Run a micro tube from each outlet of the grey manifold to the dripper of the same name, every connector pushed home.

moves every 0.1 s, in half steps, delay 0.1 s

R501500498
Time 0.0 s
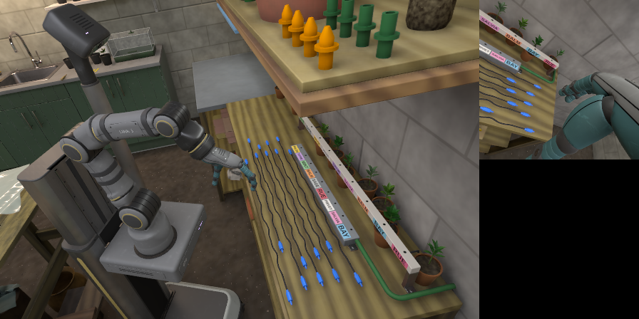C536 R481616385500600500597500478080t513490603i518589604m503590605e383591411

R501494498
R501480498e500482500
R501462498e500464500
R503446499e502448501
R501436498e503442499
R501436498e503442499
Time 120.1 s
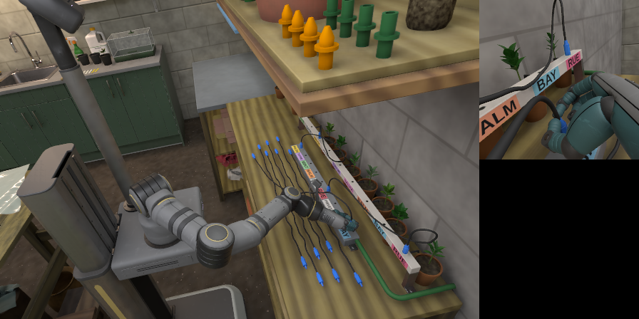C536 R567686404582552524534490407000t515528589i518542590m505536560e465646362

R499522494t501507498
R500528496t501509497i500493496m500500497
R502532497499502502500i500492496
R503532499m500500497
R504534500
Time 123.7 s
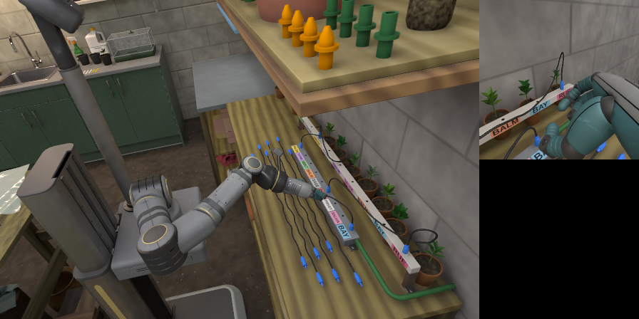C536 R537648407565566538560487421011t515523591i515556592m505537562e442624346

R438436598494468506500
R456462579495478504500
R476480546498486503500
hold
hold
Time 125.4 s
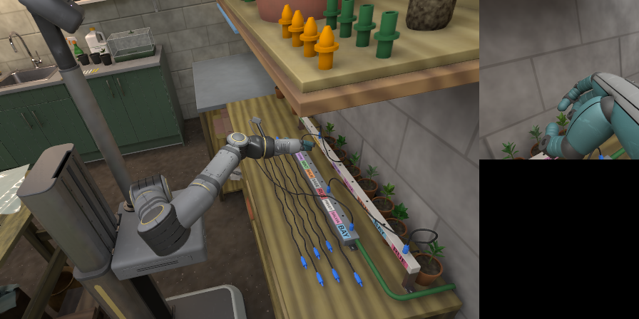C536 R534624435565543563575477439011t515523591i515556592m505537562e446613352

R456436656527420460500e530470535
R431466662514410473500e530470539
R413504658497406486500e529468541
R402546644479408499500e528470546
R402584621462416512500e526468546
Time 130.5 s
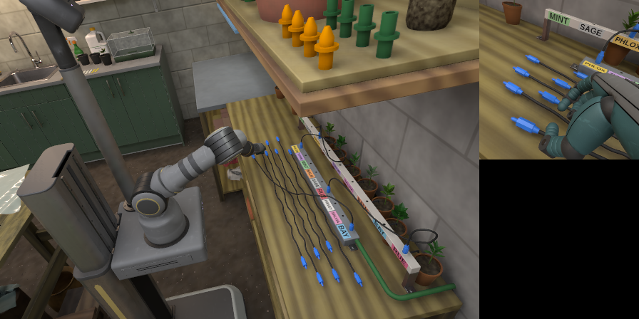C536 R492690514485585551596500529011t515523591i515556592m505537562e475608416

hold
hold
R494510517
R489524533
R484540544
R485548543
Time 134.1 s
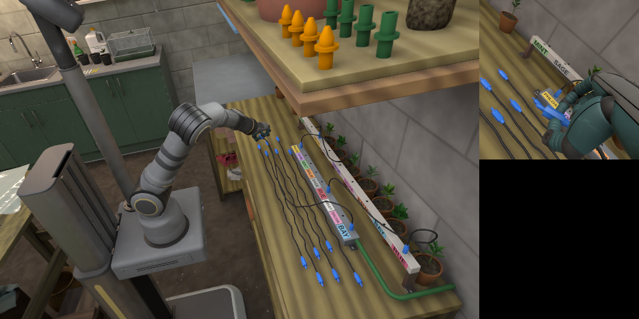C536 R503661501503597525589486544001t515529590i515548591m505537553e456585410

R549394420474486477500e451472446
R549402413474486477500e456480442
R547414404474486477500e461486438
R545434392475486475500e463490435
R544452382475486475500e464496429
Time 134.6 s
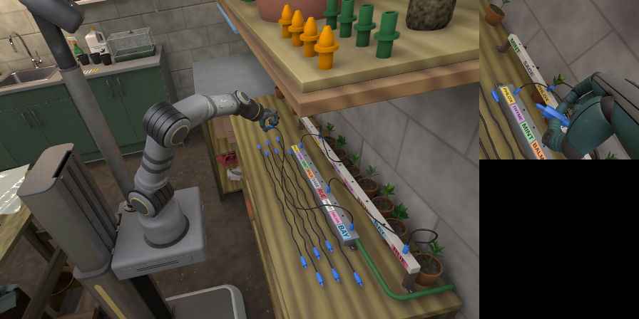C536 R512641484517598509581481555001t515529590i515548591m505537553e445579399

R544474372475486475500e467502424
R542486366474486477500e468510422
R540494363474486477500e470516418
R538498361474486477500
R537500363475486475500
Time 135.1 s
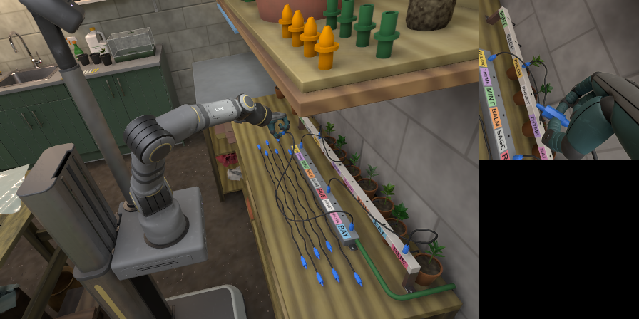C536 R521635459533594495572479566001t515529590i515548591m505537553e439579384

R539502364475486475500
R542506366475488475500
R548512368474488477500
R558524378476488478500
R571536389476486478500e510532461
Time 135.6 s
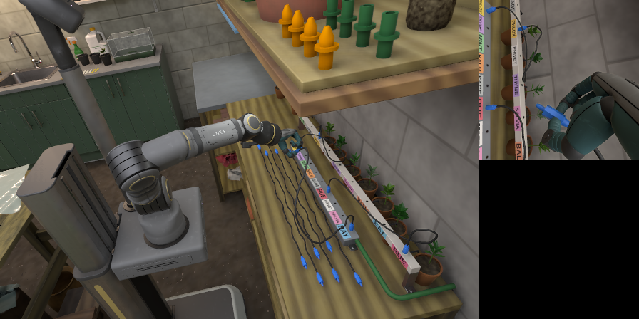C536 R529635432549586483561480576001t515529590i515548591m505537553e432585369

R584552406474486477500e530528478
R592564418475486475500e548532487
R598570429475488475500e562546484
R601574435475486475500e571566473
R603576439474486477500e575584469
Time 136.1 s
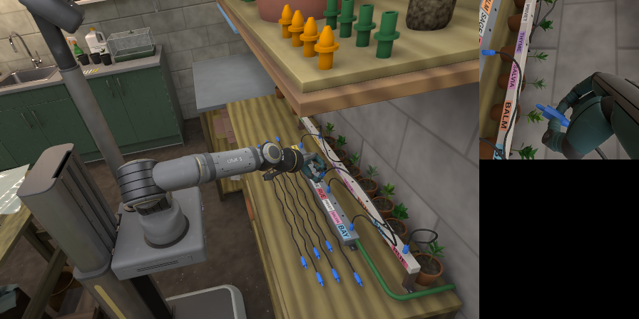C536 R546645412564573475551485585001t515529590i515548591m505537553e438592363

R606576443474486477500e576594472
R609572445474488477500e575594485
R613568450477488476500
R613560454477488476500
R609550459478488479500
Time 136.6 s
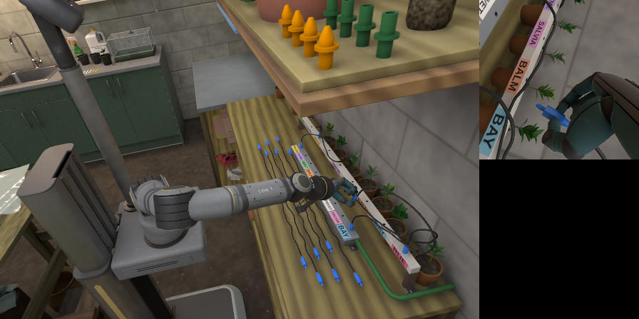C536 R567658400576557470541493591001t515529590i515548591m505537553e453608359

R594538469483490482500
R576526476487492487500
R549514485
R526504492496498495500
hold
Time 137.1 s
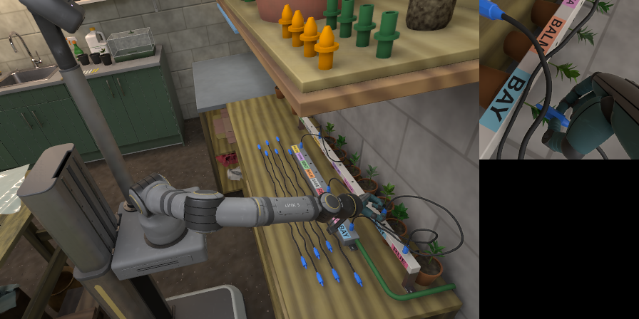C536 R585666393584545470534500594001t515529590i515548591m505537553e465618366

hold
hold
hold
hold
hold
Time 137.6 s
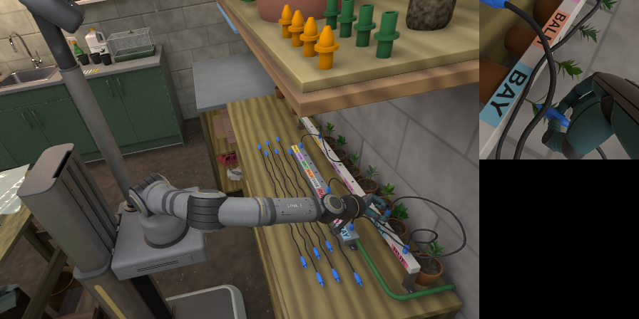C536 R586666393585544469534500594001t515529590i515548591m505537553e466618366

R499500502
hold
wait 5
R506506499
R511512497
R511520497
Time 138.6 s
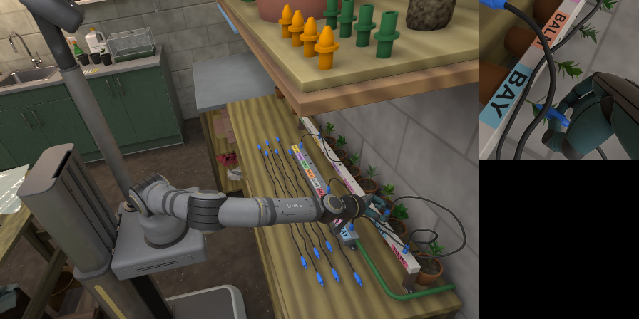C536 R586666393585544469534500594001t515529590i515548591m505537553e466619366

R508522498
R501518498
R495510497
R488504493
R482502491
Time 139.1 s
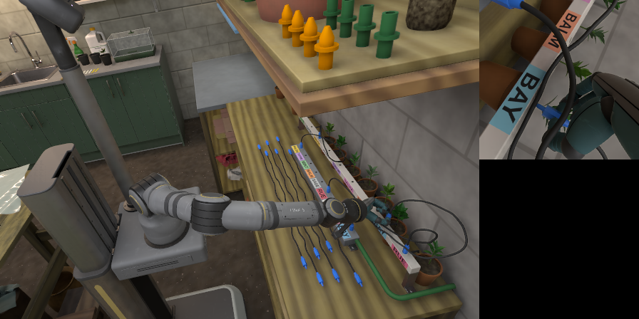C536 R587670392585544469534500594001t515529590i515548591m505537553e467622367

R477500488
R476498485
R480498490
R490498496
R503496502t502520489i504481487m500501499
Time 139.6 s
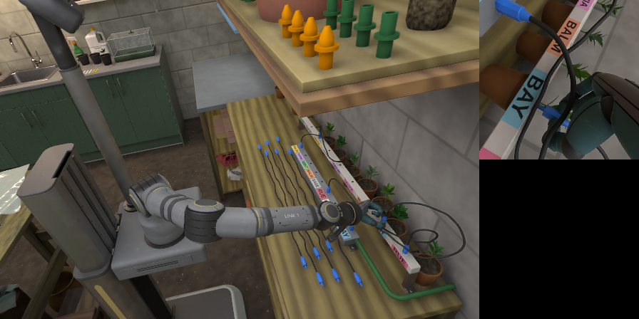C536 R583670390585544469534500594001t515529590i515548591m505537553e464623362

R515494509
R523490512
R523486512
R517488510
hold
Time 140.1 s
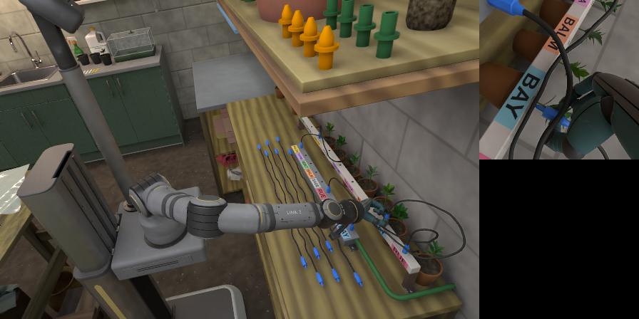C536 R586669392585544470534500594001t514529590i516548592m505538552e466621365

hold
hold
hold
R496506502506504494500
R496508500509508489500
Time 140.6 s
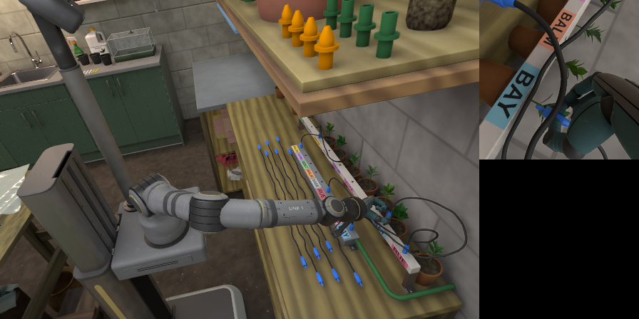C536 R587668392585544469534500594001t514529590i516548592m505538552e467620367

R496508495509508489500
R497506493
R499510494
R498514499
R497518501
